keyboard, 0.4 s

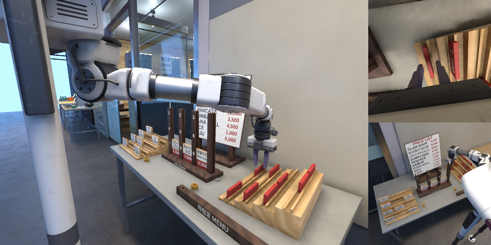R 338 330 729, 1 100 0, 69 -1 -72, 31. Base. Camera 391, 0 18 98, 100 1 0

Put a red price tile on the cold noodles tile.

> f17
